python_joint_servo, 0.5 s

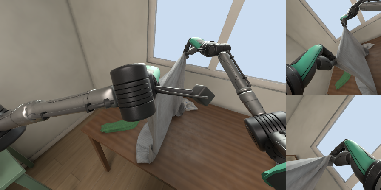R joints 48 40 -14 73 44 -37 -2, 715 -405 1294, 67 1 -74, 74 1 67, 0, tips 17 38 125, 21 52 126, 5 49 126, -12 47 121, -28 49 109. L joints 77 15 -72 127 25 -99 73, 380 -105 1294, 40 -15 -90, -85 32 -43, 0, tips 15 -45 123, 22 -51 126, 4 -48 125, -13 -47 122, -28 -49 110. Torso joints 450. Base. Head -12 38. Camera 90 -13 1522, 77 -17 -62, -21 -98 0
right.servo_j([0.839, 0.697, -0.238, 1.277, 0.768, -0.653, -0.037])
right.gripper.move(0.000)
right.move_thumb(0.017, 0.038, 0.125)
right.move_index(0.021, 0.052, 0.126)
right.move_middle(0.005, 0.049, 0.126)
right.move_ring(-0.012, 0.047, 0.121)
right.move_little(-0.028, 0.049, 0.109)
left.servo_j([1.344, 0.257, -1.256, 2.224, 0.432, -1.722, 1.269])
left.gripper.move(0.000)
left.move_thumb(0.015, -0.045, 0.123)
left.move_index(0.022, -0.051, 0.126)
left.move_middle(0.004, -0.048, 0.125)
left.move_ring(-0.013, -0.047, 0.122)
left.move_little(-0.028, -0.049, 0.110)
torso.move(0.450)
base.move(0.000, 0.000, 0.000)
head.move(-0.210, 0.665)

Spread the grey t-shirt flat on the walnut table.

right.servo_j([0.839, 0.698, -0.238, 1.273, 0.772, -0.651, -0.041])
right.move_thumb(0.022, 0.082, 0.098)
right.move_index(0.018, 0.024, 0.112)
right.move_middle(0.005, 0.036, 0.118)
left.servo_j([1.345, 0.253, -1.256, 2.221, 0.433, -1.724, 1.268])
left.move_thumb(0.021, -0.082, 0.099)
left.move_index(0.018, -0.025, 0.112)
left.move_middle(0.005, -0.036, 0.119)
base.move(-0.051, -0.063, 0.000)
